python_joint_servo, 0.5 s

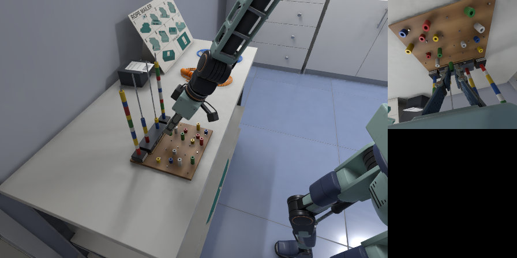R joints 26 51 12 104 57 -7 -65, 628 -169 858, 48 -11 -87, 24 97 1, 12. Torso joints 420. Camera 482 362 1379, 9 -71 -70, -99 -11 -1
arm.servo_j([0.459, 0.885, 0.217, 1.814, 0.993, -0.120, -1.132])
arm.gripper.move(0.012)
torso.move(0.420)

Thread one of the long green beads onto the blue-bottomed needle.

arm.servo_j([0.027, 0.669, -0.356, 1.819, 0.987, 0.275, -0.911])
arm.gripper.move(0.010)
